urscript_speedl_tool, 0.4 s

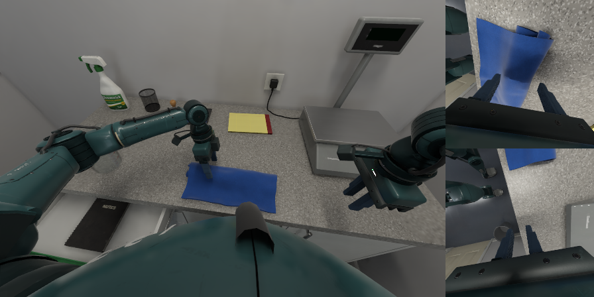R 307 359 164, 0 100 1, 16 -1 99, 26. L -40 469 337, 18 96 -20, 15 17 97, 78. Base. Head 8 48. Camera 669, 0 74 67, 100 0 0

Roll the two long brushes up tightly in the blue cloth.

speedl(in_tool([0.000, 0.000, 0.000, 0.00, 0.00, 0.00]), a=5) # right
rq_move(196) # right
speedl(in_tool([0.000, 0.000, 0.075, 0.00, 0.00, 0.00]), a=5) # left
rq_move(74) # left
set_base([0.000, 0.000, 0.000])
set_head([0.00, 0.00])
